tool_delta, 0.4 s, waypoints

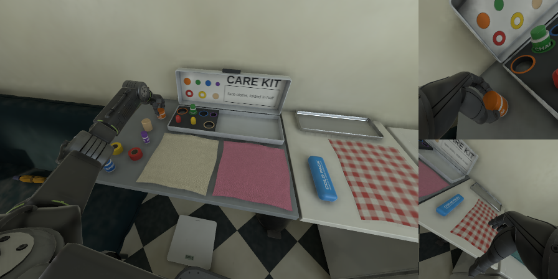R 505 292 84, 0 100 0, 28 0 96, 81, tips 13 -10 103, 18 89 104, 3 90 105, -11 90 102, -24 88 86. L -242 474 655, 2 100 7, -18 7 -98, 36, tips 12 -15 104, 20 -63 105, 6 -63 105, -8 -34 52, -18 -33 48. Base. Head 16 46. Camera 513, 0 72 69, 100 0 0

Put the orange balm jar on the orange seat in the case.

R500500500 L518491459500500500485t501490498i500505499m499507498r500500497l501500497 B500500500 E499500
